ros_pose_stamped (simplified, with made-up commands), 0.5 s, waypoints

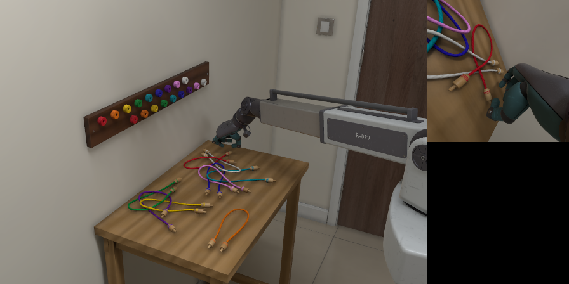R 760 -488 35, 1 -38 -92, 97 21 -8, 12, tips 17 26 104, 18 69 105, 7 36 86, -8 31 78, -18 32 69. Base. Camera 164 992 784, 37 -83 -42, -91 -41 1
pose: {position: {x: 0.7596, y: -0.4876, z: 0.0346}, orientation: {x: 0.609, y: 0.769, z: -0.149, w: 0.125}}
gripper: {position: 0.0118}
thumb: {thumb_x: 0.0171, thumb_y: 0.0256, thumb_z: 0.1038}
index: {index_x: 0.0176, index_y: 0.0691, index_z: 0.1050}
middle: {middle_x: 0.0067, middle_y: 0.0357, middle_z: 0.0859}
ring: {ring_x: -0.0082, ring_y: 0.0309, ring_z: 0.0777}
little: {little_x: -0.0177, little_y: 0.0324, little_z: 0.0687}
base: {forward: 0.0000, left: 0.0000, turn_left: 0.000}

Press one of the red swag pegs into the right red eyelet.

pose: {position: {x: 0.7576, y: -0.4911, z: 0.0416}, orientation: {x: 0.684, y: 0.665, z: -0.241, w: 0.176}}
gripper: {position: 0.0060}
thumb: {thumb_x: 0.0171, thumb_y: 0.0278, thumb_z: 0.1038}
index: {index_x: 0.0177, index_y: 0.0674, index_z: 0.1051}
middle: {middle_x: 0.0067, middle_y: 0.0358, middle_z: 0.0872}
ring: {ring_x: -0.0092, ring_y: 0.0309, ring_z: 0.0783}
little: {little_x: -0.0179, little_y: 0.0324, little_z: 0.0711}
base: {forward: -0.0001, left: 0.0001, turn_left: 0.000}
